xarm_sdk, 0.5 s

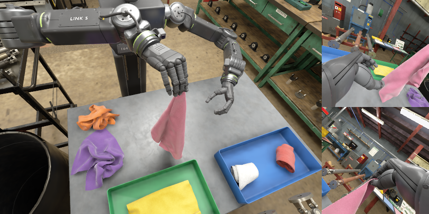R 599 -2 1282, 62 25 -74, 69 27 67, 0, tips 13 35 104, 18 43 106, 2 38 105, -11 39 102, -24 40 91. L 559 191 1071, 15 -89 -43, -99 -16 0, 40, tips 13 -13 105, 18 -66 105, 4 -66 106, -11 -66 102, -23 -67 92. Base. Camera 802 -150 1563, -50 24 -83, 33 94 8
right.set_servo_cartesian([599.0, -1.6, 1281.9, 138.0, -0.3, 111.8])
right.set_gripper_position(0)
right.move_thumb(13.5, 35.0, 104.1)
right.move_index(18.3, 42.6, 105.7)
right.move_middle(2.5, 37.6, 105.2)
right.move_ring(-10.8, 38.5, 102.2)
right.move_little(-23.7, 40.1, 91.3)
left.set_servo_cartesian([559.2, 191.0, 1071.3, -180.0, -64.8, -80.7])
left.set_gripper_position(422)
left.move_thumb(12.6, -13.2, 104.7)
left.move_index(17.8, -65.6, 105.2)
left.move_middle(3.8, -66.1, 105.6)
left.move_ring(-10.6, -66.2, 102.1)
left.move_little(-23.5, -67.3, 91.6)
base.move(0.0, 0.0, 0.0)

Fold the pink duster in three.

right.set_servo_cartesian([599.0, -1.7, 1282.1, 138.0, -0.3, 111.8])
right.move_thumb(15.0, 50.7, 97.5)
right.move_index(16.6, 31.6, 101.6)
right.move_middle(3.5, 33.6, 103.1)
right.move_ring(-10.8, 39.0, 102.2)
right.move_little(-23.6, 40.0, 91.2)
left.set_servo_cartesian([536.5, 177.3, 1074.8, -178.0, -69.1, -72.8])
left.set_gripper_position(403)
left.move_thumb(12.5, -13.8, 104.7)
left.move_index(18.0, -65.5, 105.2)
left.move_middle(3.8, -65.6, 105.5)
left.move_ring(-10.2, -65.7, 101.8)
left.move_little(-23.3, -67.6, 91.8)
